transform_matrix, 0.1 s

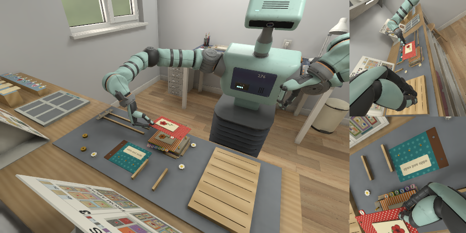R 565 -288 932, -28 91 -29, 25 -22 -94, 0, tips 13 35 104, 18 42 105, 1 43 104. L 384 126 1053, 0 0 -100, -54 84 0, 0, tips 12 -34 104, 18 -42 105, 4 -41 105. Base. Camera 979 37 1345, -72 -38 -58, -48 88 2
right matrix: 0.927 0.253 -0.277 0.565 0.335 -0.225 0.915 -0.288 0.170 -0.941 -0.293 0.932; gripper: 0.000; thumb: 0.013 0.035 0.104; index: 0.018 0.042 0.105; middle: 0.001 0.043 0.104
left matrix: -0.845 -0.535 -0.003 0.384 -0.535 0.845 0.000 0.126 0.003 0.001 -1.000 1.053; gripper: 0.000; thumb: 0.012 -0.034 0.104; index: 0.018 -0.042 0.105; middle: 0.004 -0.041 0.105
base: 0.000 0.000 0.000

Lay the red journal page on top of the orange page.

right matrix: 0.946 0.120 -0.300 0.565 0.321 -0.250 0.913 -0.291 0.035 -0.961 -0.275 0.913; thumb: 0.018 0.066 0.084; index: 0.015 0.018 0.091; middle: 0.004 0.033 0.098
left matrix: -0.845 -0.535 -0.003 0.383 -0.535 0.845 -0.002 0.126 0.004 0.000 -1.000 1.053; thumb: 0.013 -0.038 0.103; index: 0.018 -0.039 0.104; middle: 0.004 -0.040 0.104
